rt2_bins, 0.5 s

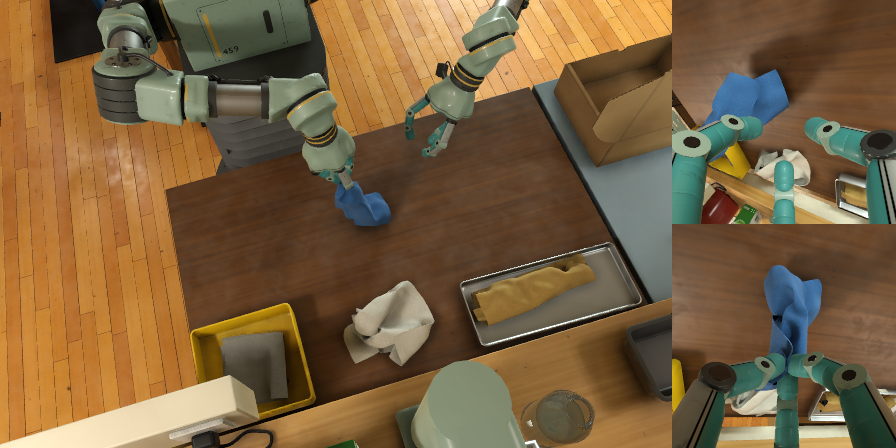R 473 104 1001, 8 15 -99, 31 94 17, 2, tips 0 -7 145, 7 7 146, -6 7 146. L 424 292 970, 16 -50 -85, -28 80 -53, 41, tips 0 28 147, 25 -14 147, -25 -14 147. Base. Camera 1003 17 1953, -42 5 -91, 27 96 -7

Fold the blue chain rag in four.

0 133 114 152 138 134 89 255 128 128 128 128 128 128 128 128 128 133 121 129 129 86 73 183 128 128 128 128 128 128 128 128 128 128 128 128
